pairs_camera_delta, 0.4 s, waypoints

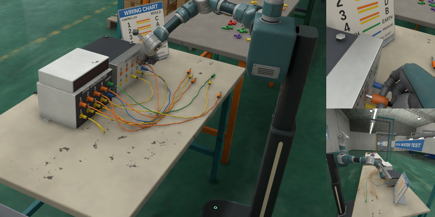R -109 -224 2234, -49 66 57, 46 -36 81, 2, tips 15 35 106, 18 58 109, 6 45 63, -10 43 56, -22 42 51. Base. Camera 1948, 7 -85 -53

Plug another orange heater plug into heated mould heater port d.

position x=-20 y=-5 z=+3 rotation rx=+0.0 ry=-0.5 rz=+0.4 grip=-2 thumb thumb_x=+5 thumb_y=+23 thumb_z=-15 index index_x=+7 index_y=-27 index_z=-20 middle middle_x=+0 middle_y=+0 middle_z=+0 ring ring_x=+0 ring_y=+0 ring_z=+0 little little_x=+0 little_y=+0 little_z=+0
